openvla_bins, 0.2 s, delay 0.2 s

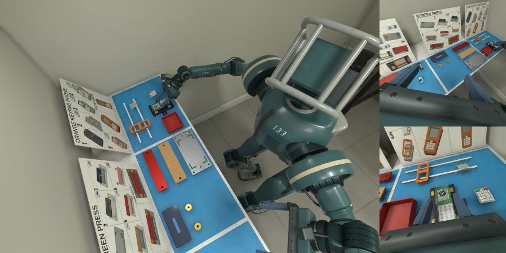R -163 -140 1195, -65 66 38, -47 -74 48, 50. L 202 276 581, -71 20 68, 29 -80 53, 110. Base. Camera 988, -9 -50 -86

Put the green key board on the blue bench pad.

127 129 129 128 128 128 115 128 128 128 128 128 128 255 128 128 128
